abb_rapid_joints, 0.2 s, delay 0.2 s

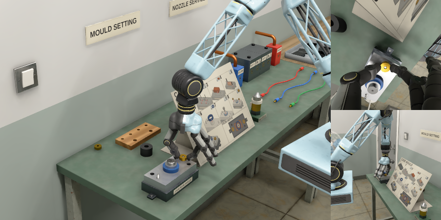R joints -3 38 49 119 -43 42 -137, 479 369 89, 0 0 -100, -81 -59 -1, 22, tips 0 -25 175, 30 109 169, 0 20 177, -30 109 169. Torso joints 528. Base. Camera -574 1440 1023, 66 -61 -45, -67 -74 2
MoveAbsJ [-2.6,37.5,48.5,119.4,-43.2,42.0,-136.7], vmax, fine, tool0;
g_MoveTo 21.6;
Set_thumb [0.0,-25.0,175.1];
Set_index [30.3,108.9,168.9];
Set_middle [0.0,19.8,176.7];
Set_ring [-30.3,109.2,169.2];
Set_torso [528.1];
Set_base [0.0,0.0,0.0];

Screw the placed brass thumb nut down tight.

MoveAbsJ [-10.9,33.1,37.8,119.4,-33.4,38.0,-98.9], vmax, fine, tool0;
g_MoveTo 6.6;
Set_thumb [0.0,-5.0,167.2];
Set_index [30.3,99.3,174.7];
Set_middle [0.0,-7.1,164.7];
Set_ring [-30.3,107.6,169.9];
Set_base [0.1,0.0,0.0];
